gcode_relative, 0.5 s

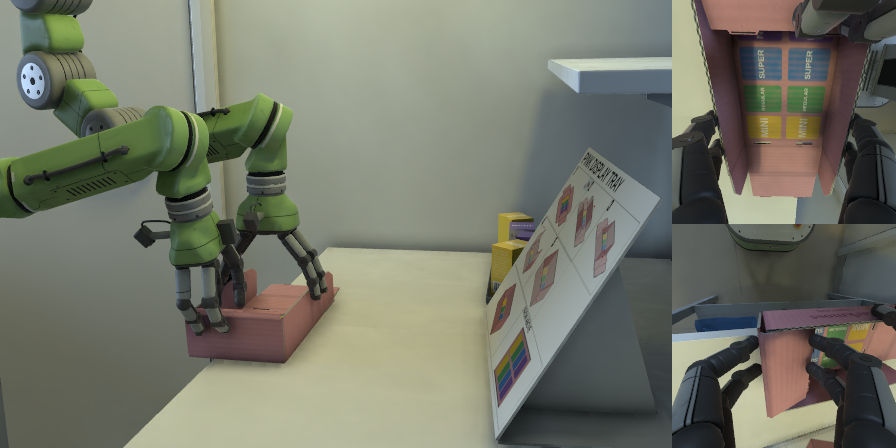R 470 -80 63, 11 22 -97, -2 98 21, 54, tips 18 -34 147, 18 36 147, -18 34 147, -18 -34 147. L 501 58 57, 0 0 -100, -100 2 0, 126, tips 19 76 145, 18 -77 145, -18 -77 145, -18 77 145. Base. Camera 868 -1043 405, -23 95 -21, 97 23 -2

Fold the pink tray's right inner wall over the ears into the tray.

T1 G91 G1 X0.0 Y-2.0 Z-3.9 A-0.8 B-0.4 C-0.1 S45.0
T1 M100 (thumb) 0.0 4.4 0.0
T1 M100 (index) 0.0 -4.0 -0.4
T1 M100 (middle) 0.0 -5.7 0.0
T1 M100 (ring) 0.0 4.6 0.0
T2 G91 G1 X0.0 Y0.3 Z0.0 A0.0 B0.0 C0.0 S119.3
T2 M100 (thumb) -0.1 -7.0 2.2
T2 M100 (index) 0.0 11.8 3.7
T2 M100 (middle) 0.0 11.4 3.6
T2 M100 (ring) 0.0 -10.9 3.7
